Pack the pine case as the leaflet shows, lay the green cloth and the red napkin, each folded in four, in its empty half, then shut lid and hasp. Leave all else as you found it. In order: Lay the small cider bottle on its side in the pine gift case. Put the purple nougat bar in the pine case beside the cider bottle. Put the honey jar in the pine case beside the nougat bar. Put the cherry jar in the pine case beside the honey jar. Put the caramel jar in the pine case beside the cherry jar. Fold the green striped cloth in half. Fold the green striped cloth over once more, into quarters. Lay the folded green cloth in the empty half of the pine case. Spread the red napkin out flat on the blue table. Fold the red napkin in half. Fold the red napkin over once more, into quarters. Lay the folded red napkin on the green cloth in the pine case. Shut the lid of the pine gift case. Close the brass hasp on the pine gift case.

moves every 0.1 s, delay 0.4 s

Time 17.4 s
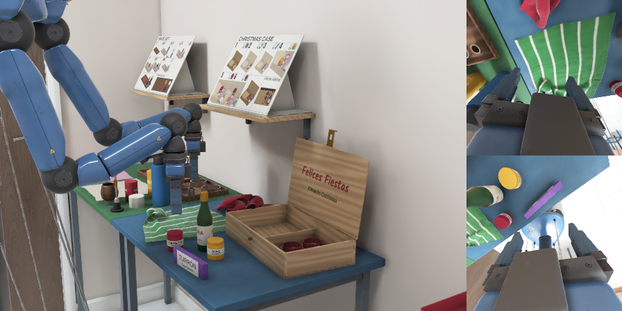C512 R459613621500600500510500400094e390580590 L462622749500600500510500400094e394573708

hold
R500502500 L500502500
R500508500e500508500 L500508500e500508500
R500516500e500517500 L500515500e500517500
R500522500e499522500 L500522500e500522500
R500526500e498522499 L500526500e499522500
R500524500e499521500 L500524500e499521500
R500520500e500520500 L500521500e500520500
R500519500e500520500 L500520500e500520500
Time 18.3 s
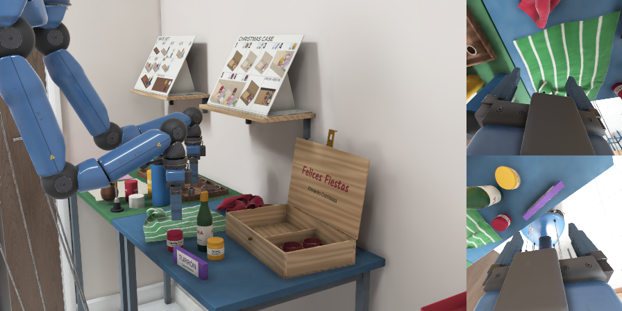C512 R459618621500600500510500400094e390583589 L462627749500600500510500400094e394576708

R499520500e500520500 L499519500e500520500
R499519500e500520500 L500518500e500520500
R500518500e500520500 L500518500e500520500
R500514500e502520501 L500515500e500520500
R500507500e502514501 L500508500e500514500
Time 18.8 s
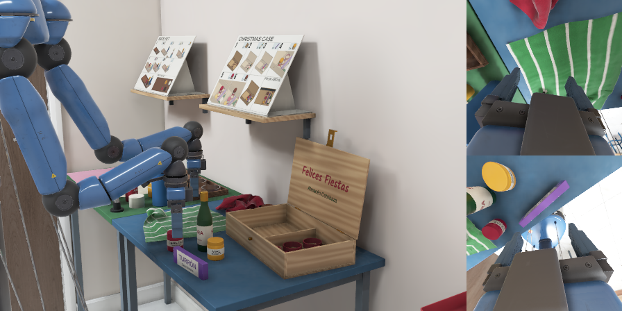C512 R459631621500600500510500400094e389595589 L462640749500600500510500400094e394588708

hold
R500500500
hold
hold
R501500501502498497500 L499494506501500499500
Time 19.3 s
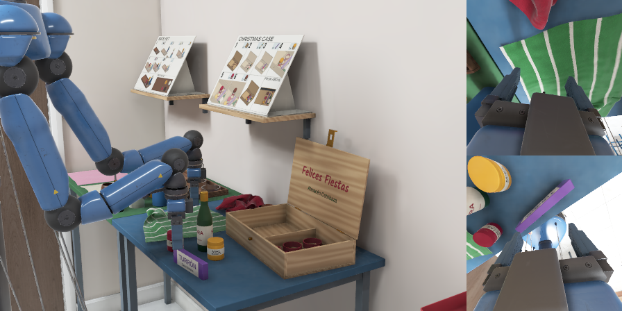C512 R459638621500600500510500400094e390605590 L462647749500600500510500400094e394598708

R503499503505496494500 L499487513502500498500
R504497505507494492500 L498476524502500497500
R505495507509493489500 L497468533503500496500
R506495508510492487500 L496465539504500495500
R506495508510491487500 L495466541504500495500
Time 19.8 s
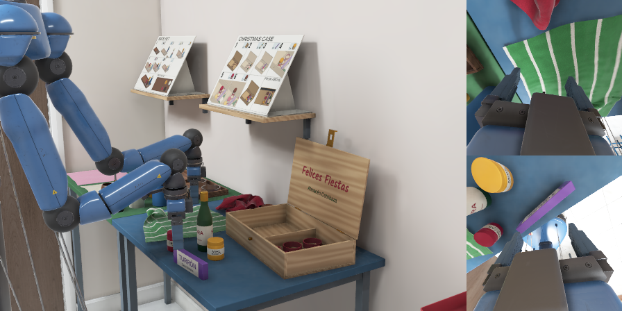C512 R459638621503600503512502401094e389605589 L462645751501600501510501400094e394598708

R506495508510491488500 L490473544503500497500
R506495508510492488500 L486481546502500499500
R505494509510492487500 L481490548501500501500
R505494509510492487466 L478495548500500502500
R505493508510492488500 L476495547499500503500
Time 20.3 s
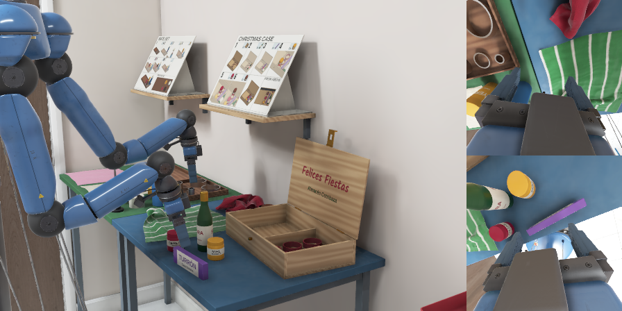C512 R462635626522595522528515405094e381607585 L459628770509599507510506401094e395595716

R505493509510491488500 L475493547498500503500
R505493509511491487500 L475491546498499503500
R505493509511492487500 L475490545497499503500
R505493508510492488500 L475489544497500503500
R505492509510492488500 L477489541498500503500
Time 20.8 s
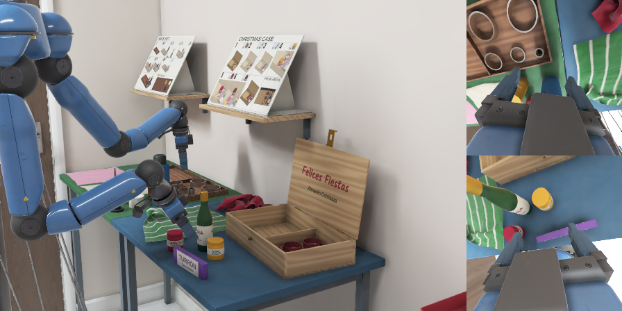C512 R465632630537582544547524415087e371608581 L448623796506600506509506401094e396588731

R505492509510492487500 L483492532498500502500
R504492508510491487500 L489495520
R504492508510491488500 L494497509500500501500
R503492507510492488500
R503492507511492487500
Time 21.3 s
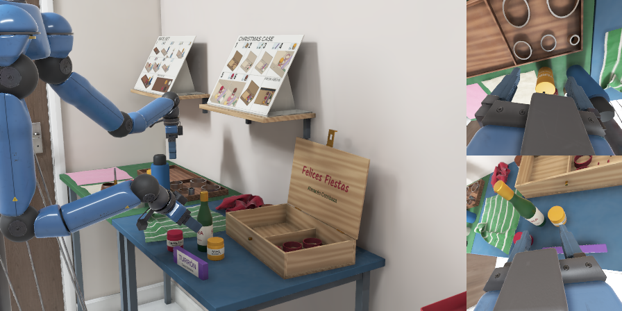C512 R468628636546560565566526430060e365608579 L434618820501600501510501400094e395573749

R503492507511492487500
R503492508510491488500
R502492508510491488500
R502492506510492487500
R501492506510492487500
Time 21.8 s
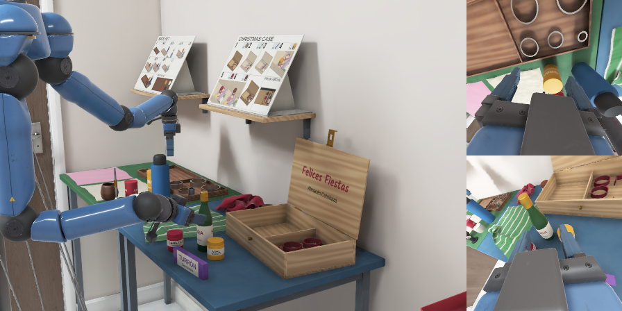C512 R470624640545535582582521446060e364608579 L432617823500600500510500400094e394568754

R501492506510491487500
R501492505510492488500
R501493504508494491500
R501496503505495493500
R500498502503497496500
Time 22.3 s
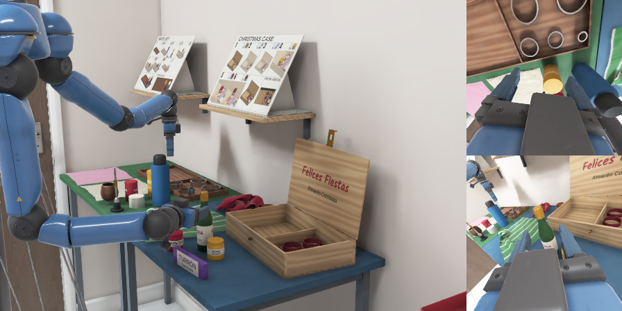C512 R471619644536508593593509463060e370608580 L432617823500600500510500400094e394568754

hold
hold
hold
hold
hold
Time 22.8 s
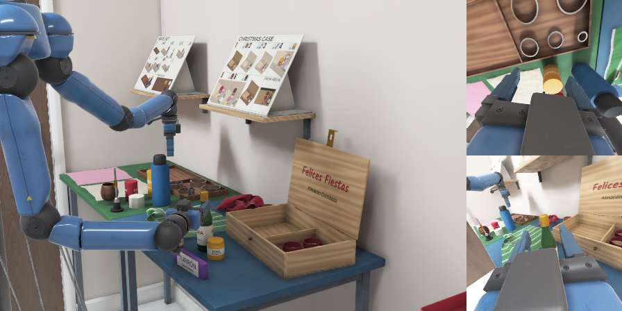C512 R472617645527493596596500473060e377607581 L432617823500600500510500400094e394568754

hold
R502500507
R504499515
R506499523
R507499528
R508499528
R507498524
R506498520
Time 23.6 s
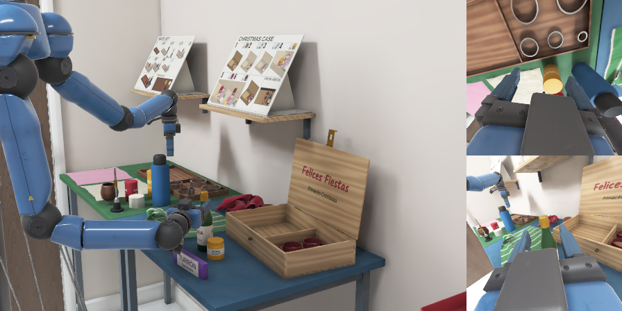C512 R472617649527493596596500473060e378607581 L432617823500600500510500400094e394568754

R504498515
R502499508
hold
hold
R500500500499500500460
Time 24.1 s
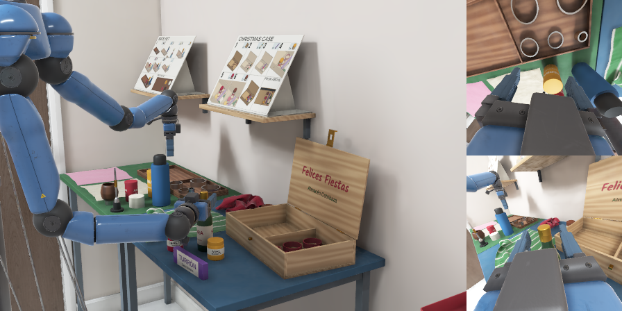C512 R476616663527493596596500473060e385606585 L432617824500600500510500400094e394568754

R500500500499500500460
R500499500500500500460
R500500499500500500460
R500500499500500500460
R499500500500500500473
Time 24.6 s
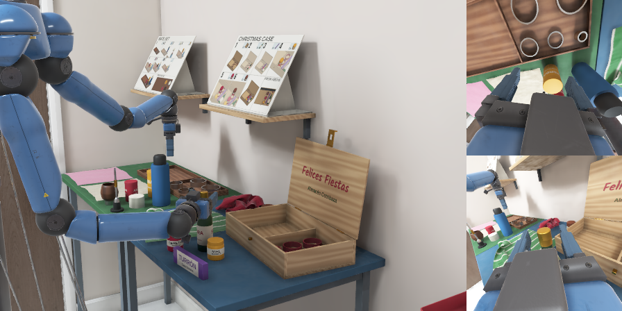C512 R477616665527494596596500473060e386606585 L432617823500600500510500400094e394568754

hold
hold
R500498500
R500492500
R499482500
R494470499500501500500
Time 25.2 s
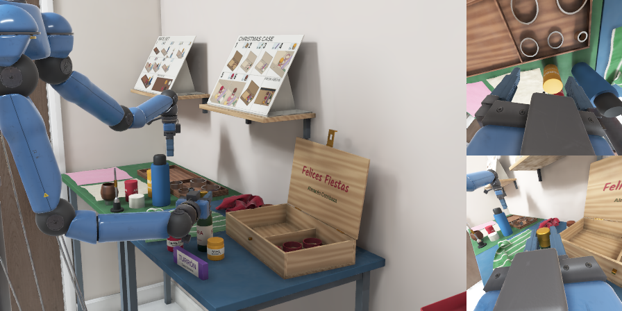C512 R477616665527494596596500473024e385606585 L432617823500600500510500400094e394568754

R489461498
R483454497501502500500 L499499500
R481451495501503500500
R485455485499506502500
R492462473499509503500
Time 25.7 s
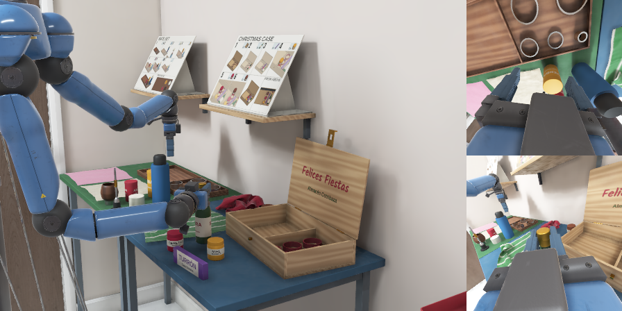C512 R475607665528495596596500472024e383606585 L432617824500600500510500400094e394568754

R502478460498513504500
R511495451497515505500
R516505448497516505500
R518510447497516506500
R519511447497516506500
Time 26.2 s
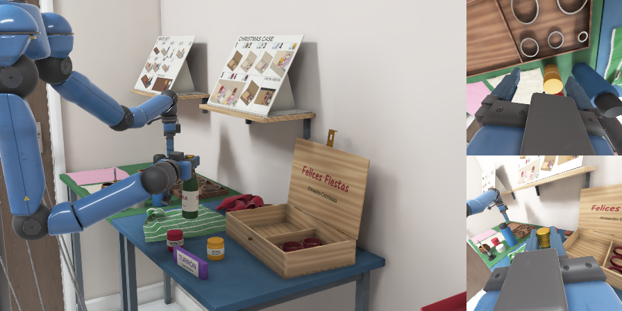C512 R468585655539498592592503461024e372608581 L432617824500600500510500400094e394568754

R518511447497516506500
R517511447497517506500
R515511446497517506500
R513509445496516506500
R511508444496517506500
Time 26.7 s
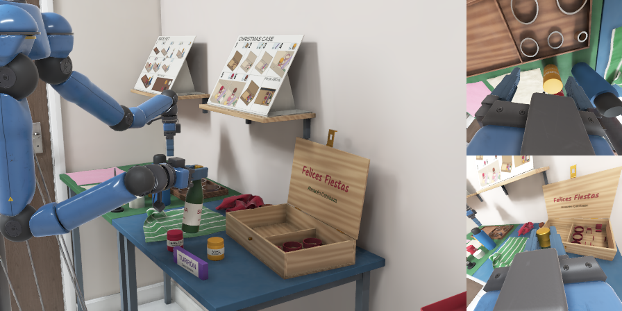C512 R478589627564510576576509435024e364608580 L432617824500600500510500400094e394568754

R509507443496517506500
R506505442496517506500
R503503442496517506500
R500503443497517506500
R496501443496518507500
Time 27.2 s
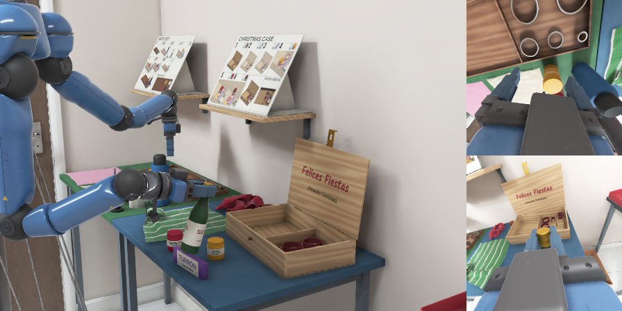C512 R485594597582523552551510415024e363607581 L432617824500600500510500400094e394568754

R494499443496518507500
R491498443496517506500
R489497444496516506500
R487496445496516507500
R486495449496516506500
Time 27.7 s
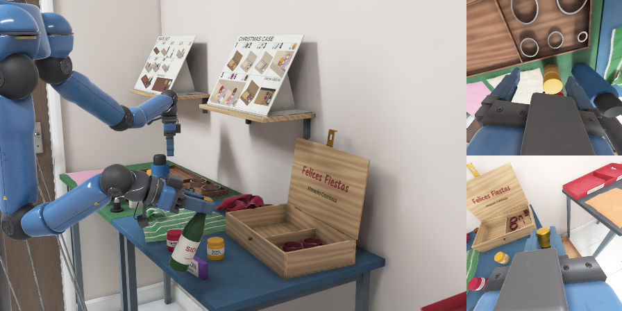C512 R485595566591537522520508402024e365608582 L432617823500600500510500400094e394568754

R488495461497512504500
R491497475498508503500
R496499487
R499499496500501501500
hold
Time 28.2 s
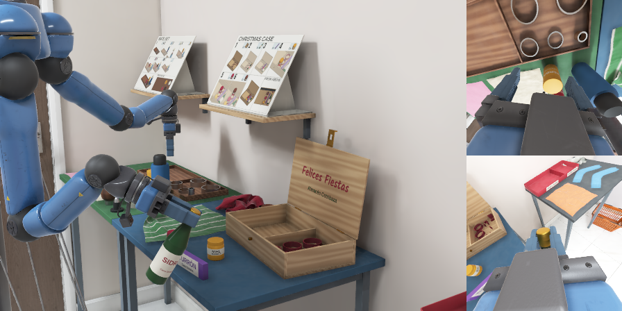C512 R479593537588546492490501400024e370608580 L432617823500600500510500400094e394568754

hold
hold
R499499501500500501500
hold
R500499500
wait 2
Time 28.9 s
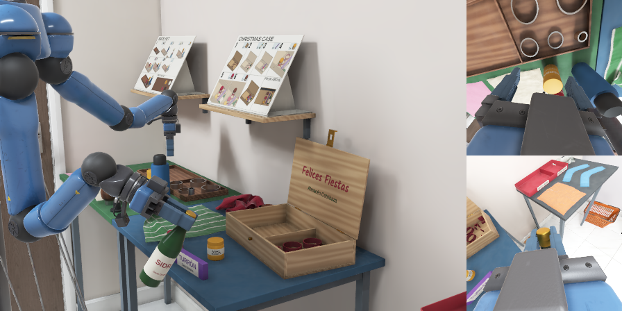C512 R477593533587548487485500401024e371608579 L432617824500600500510500400094e394568754

B500500501
B503499507
B509498519
B516497534
B522496546
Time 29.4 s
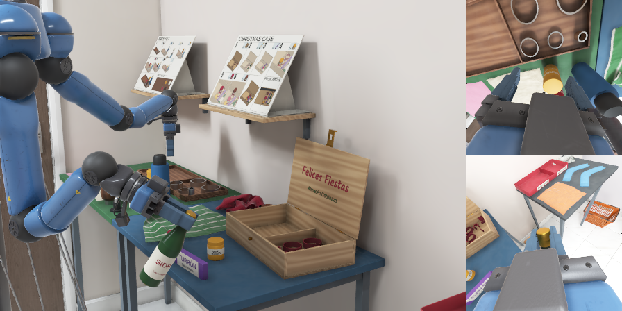C512 R478593533587548487485500401024e372608578 L432617824500600500510500400094e394568754

B527495556
B530494564
B532494570
B533494572
B534494573
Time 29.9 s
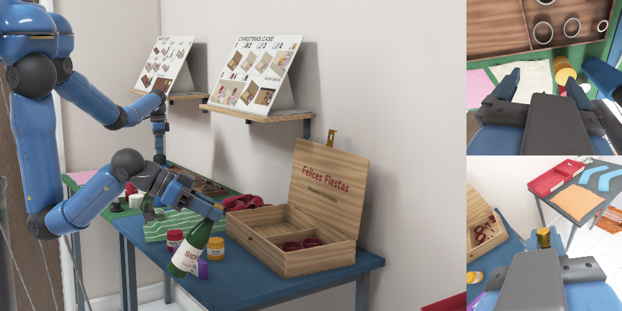C512 R495592548587548497497500400024e383608581 L417617832500600500521500402094e389568757

B532494569
B529495563
B525495554
B520496544
B514497532
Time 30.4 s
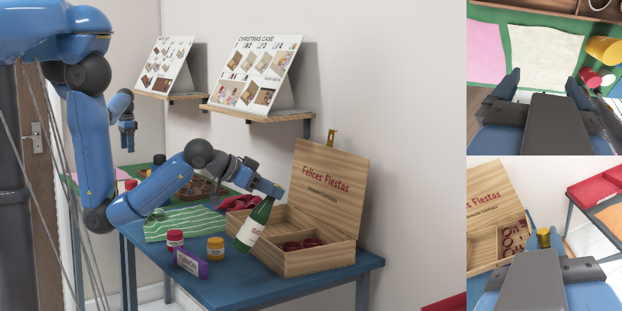C512 R531593592585548521524500403024e413608592 L379617844500600500547500412094e373568764

B508498519
hold
hold
hold
hold
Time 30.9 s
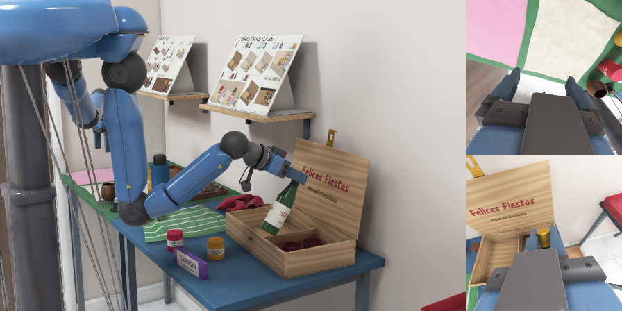C512 R547593624580549535540500408024e432608606 L354617846500600500561500421094e360568767

hold
hold
R507501503
R515504506499500501500
R525509511499500502500
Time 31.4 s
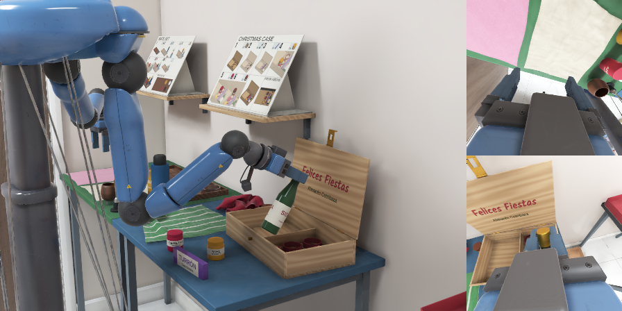C512 R547593624580548535541500409024e433608606 L353617846500600500562500421094e359568767

R531513513499500503500
R528522513499500503500
R521529509499500503500
R512532506499500503500
R507531503498500503500
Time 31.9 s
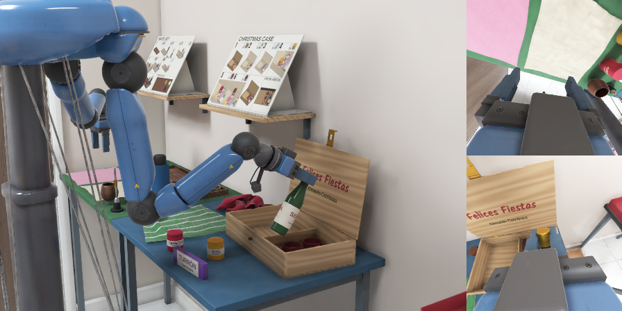C512 R556596628579550535541500409024e439607607 L353617846500600500562500421094e359568767

R504529502498500504500
R503525501498500505500
R504523501497500506500
R505523502496500509500
R507522503495500513500
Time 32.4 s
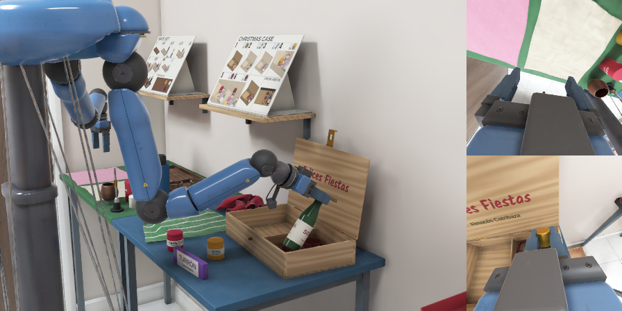C512 R565612632577554534541499409024e445607607 L353617846500600500562500421094e359568767

R508521504493500516500
R508521504492500517500
R507521503493500517500
R506522503493500517500
R506522502492500517500
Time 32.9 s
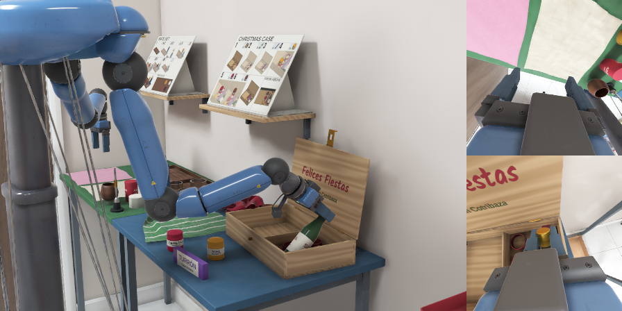C512 R568626634566569530541500409024e451605608 L353617846500600500562500421094e359568767

R505523501492500517500
R503523501492500517500
R501523501493500517500
R500523500493500516500
R499520500494500514500
